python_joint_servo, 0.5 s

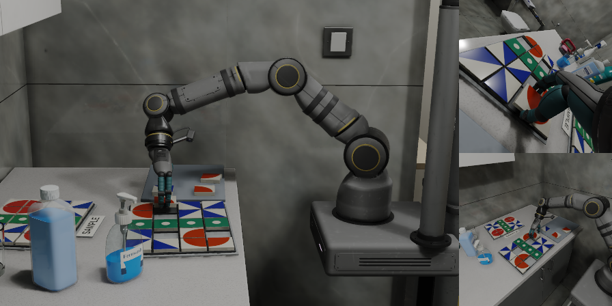R joints 15 42 17 70 27 75 -104, 537 71 946, 0 0 -100, -8 100 0, 46, tips 13 10 104, 18 69 105, 3 69 105. Torso joints 519. Base. Camera 416 1590 1490, -2 -96 -27, -100 2 1
arm.servo_j([0.254, 0.732, 0.296, 1.229, 0.465, 1.303, -1.822])
arm.gripper.move(0.046)
arm.move_thumb(0.013, 0.010, 0.104)
arm.move_index(0.018, 0.069, 0.105)
arm.move_middle(0.003, 0.069, 0.105)
torso.move(0.519)
base.move(0.000, 0.000, 0.000)

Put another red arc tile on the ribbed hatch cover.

arm.servo_j([0.258, 0.751, 0.295, 1.246, 0.463, 1.276, -1.841])
arm.gripper.move(0.032)
arm.move_thumb(0.013, 0.020, 0.103)
arm.move_index(0.018, 0.061, 0.105)
arm.move_middle(0.004, 0.065, 0.104)
